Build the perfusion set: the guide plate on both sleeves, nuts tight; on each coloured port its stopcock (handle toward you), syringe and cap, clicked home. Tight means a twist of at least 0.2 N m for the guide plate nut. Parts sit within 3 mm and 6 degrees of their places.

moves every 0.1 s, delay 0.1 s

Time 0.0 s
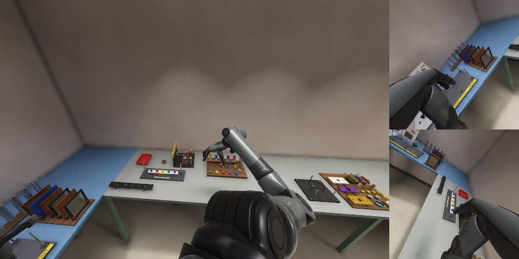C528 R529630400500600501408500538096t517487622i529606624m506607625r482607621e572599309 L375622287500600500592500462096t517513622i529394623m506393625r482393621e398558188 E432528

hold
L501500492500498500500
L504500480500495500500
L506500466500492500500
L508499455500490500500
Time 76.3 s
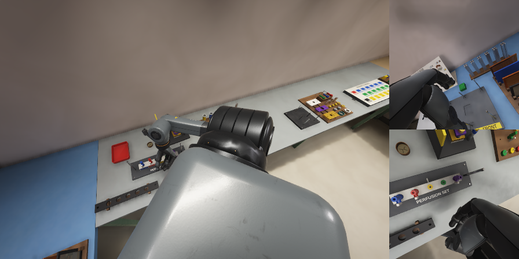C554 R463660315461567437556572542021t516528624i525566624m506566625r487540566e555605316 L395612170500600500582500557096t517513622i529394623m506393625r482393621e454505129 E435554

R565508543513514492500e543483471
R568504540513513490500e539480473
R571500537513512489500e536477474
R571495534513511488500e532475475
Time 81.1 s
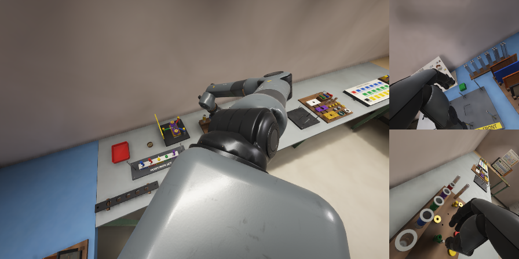C554 R534673398493600497593508537021t516528624i525566624m506566625r487540566e563568339 L395612170499600500582500557096t517513622i529394623m506393625r482393621e454505129 E435554

R499534500
R499528499
R500521499
R501515500
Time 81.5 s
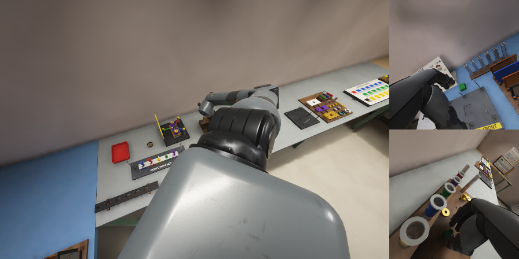C554 R534685398493600497593508537021t516528624i525566624m506566625r487540566e559578338 L395612170499600500582500557096t517513622i529394623m506393625r482393621e454505128 E435554

R500508500
R500503500
hold
hold
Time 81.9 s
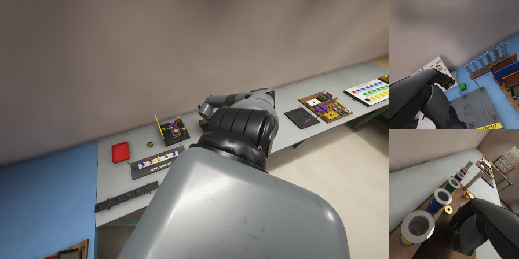C554 R534688398493600497593508537021t516528624i525566624m506566625r487540566e558580338 L395612170499600500582500557096t517513622i529394623m506393625r482393621e454505129 E435554

Rt500504500i500498500m500497500
Rt500506500i500496500m500495500
Rm500495500
Rt500505500i500496500m500495500
Rt500504500i500496500m500495500
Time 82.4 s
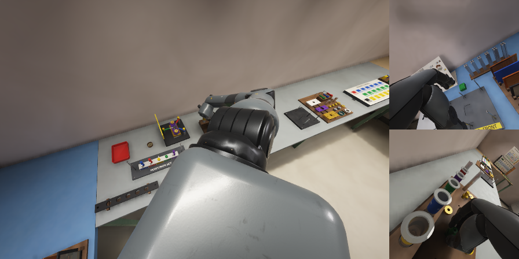C554 R534687398493600497593508537012t516533624i525562624m506561625r487540566e558580338 L395612170499600500582500557096t517513622i529394623m506393625r482393621e454505129 E435554

Ri500496500
Rt502516494i499493497m500493496r500500499
Rt504531485i499487494m500488492r500500497
R500499500i499486494m500488493
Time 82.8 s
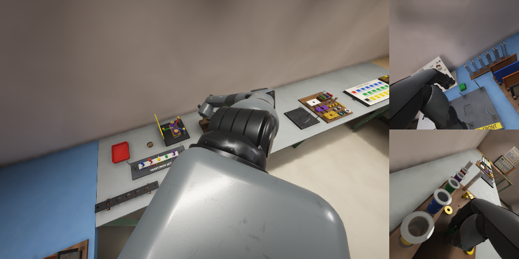C554 R534687398493600497593508537005t517537623i525560624m506557624r487540566e558580338 L395612170499600500582500557096t517513622i529394623m506393625r482393621e454505129 E435554

R500489500t504526488i499484494m500489495r500500497
R499477499t504528486i498481492m500486493r500500497e511484500
R495464496r500500497e514475501
R491455493t504526488i499482493m500488494r500500497e514466503
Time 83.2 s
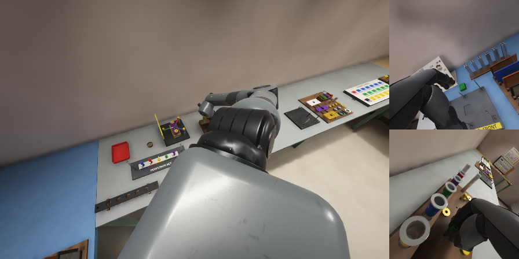C554 R534683398493600497593508537003t516539622i525561624m506557623r487540562e560576338 L395612169499600500582500557096t517513622i529394623m506393625r482393621e454505128 E435554

R484450488t504524489i499483493r500500497e510462505
R476449482t504523490i499484494m500489495e506463505
R468454476t504521491i499485494m500490495r500501498
R461461471t503520492i499485495m500491496
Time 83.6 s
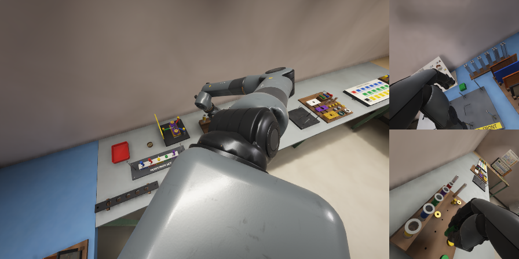C554 R527662393493600498592508537003t516539622i525561624m506556624r487540558e565561340 L395612170499600500582501557096t517513622i529394623m506393625r482393621e453505129 E435554

R456472467500501499500t503519492i499486495m500492496r500501499
R452482464t503518492r500501499
R450491463500500499500t502517493i499487495m500493497r500501499e481520510
R450497463r500501499e478530509
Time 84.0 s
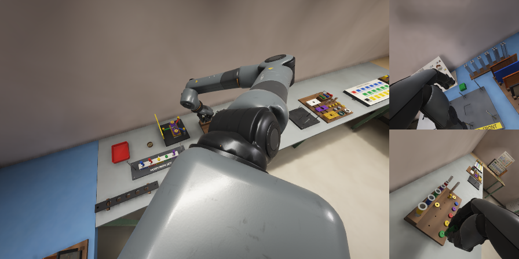C554 R507649377494600498593507537003t517538622i525561625m506556624r487542557e559558345 L395612170499600500582500557096t517513622i529394623m506393625r482393621e454505129 E435554

R449500462499499499500t503519492m500492496e471535509
R449500462e462525513
R449502462500500500500e455517515
R450505463501500500500t503520492i499486495e451516513
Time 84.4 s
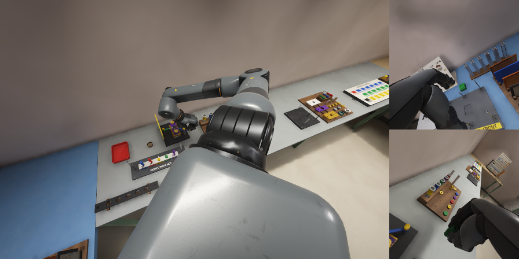C554 R485648360495600498593505537003t517538622i525561624m506556624r486543556e543570350 L395612170499600500582501557096t517513622i529394623m506393625r482393621e453505129 E435554

R451511463e447518509
R454519465500500499500e445519504
R459529468e444518499
R465537473e453521493
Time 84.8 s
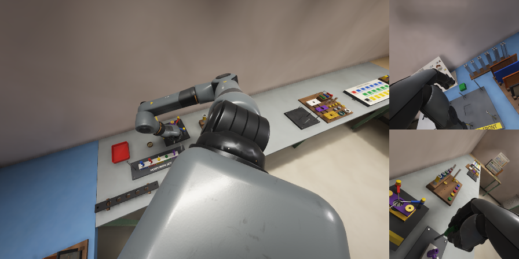C554 R465655344496600499593504537003t516538623i525561625m506556624r486543556e519578352 L395612170499600500582501557096t517513622i529394623m506393625r482393621e454505129 E435554

R475540481
R485538487500499501500
R492530493
R497521497
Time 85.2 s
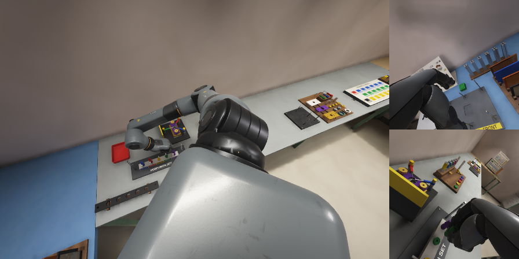C554 R455671336497600499593504538003t516538623i525561625m506556624r486543556e509587346 L395612170499600500582500557096t517513622i529394623m506393625r482393621e454505129 E435554

R500511499
R500504500500500500500
hold
R500499500
